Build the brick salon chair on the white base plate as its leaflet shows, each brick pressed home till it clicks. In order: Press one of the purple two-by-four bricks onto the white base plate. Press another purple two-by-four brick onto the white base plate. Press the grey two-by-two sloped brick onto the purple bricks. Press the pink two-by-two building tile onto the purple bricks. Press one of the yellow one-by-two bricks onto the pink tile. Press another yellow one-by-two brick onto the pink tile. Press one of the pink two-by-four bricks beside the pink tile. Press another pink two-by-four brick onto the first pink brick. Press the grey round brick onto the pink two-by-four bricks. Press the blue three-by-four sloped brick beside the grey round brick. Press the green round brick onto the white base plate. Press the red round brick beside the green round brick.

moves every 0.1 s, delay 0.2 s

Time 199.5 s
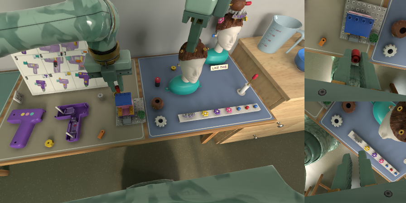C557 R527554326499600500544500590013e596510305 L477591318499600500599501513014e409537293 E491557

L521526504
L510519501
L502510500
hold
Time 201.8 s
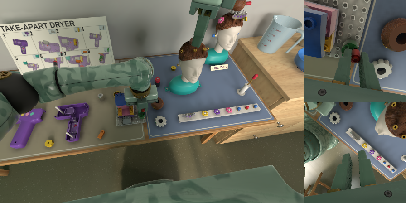C557 R529552326500600500544500590013e597509304 L493626319501600499599500514014e425561294 E491557

hold
hold
L499500500
L499502501
L499503501499500500500
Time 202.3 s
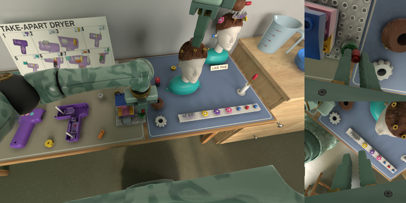C557 R529552326500600500544500590013e597509304 L493626319501600500599499514014e425562294 E491557

L500502500
L500502500500500500500
L500502500
L500503500
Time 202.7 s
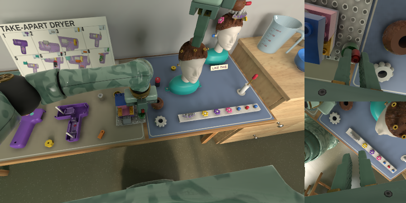C557 R529552326500600500544500590013e597509304 L493628319501600499599500514014e425563294 E491557

L500505500
L500505500
L500505500
hold
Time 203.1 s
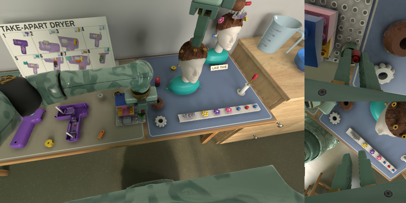C557 R529552326500600500544500590013e597509304 L493629320501600499599500514014e426563294 E491557

hold
L500502500
L500501500
hold
hold
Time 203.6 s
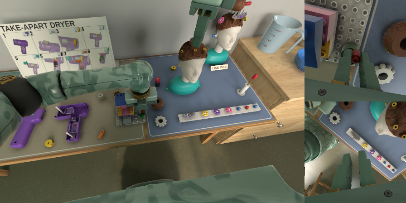C557 R529552326500600500544500590013e597509304 L493629320501600499599500514014e426564294 E491557

L500500500500500500510
L500500500500500500508
hold
L500499499
L500495499e499501500
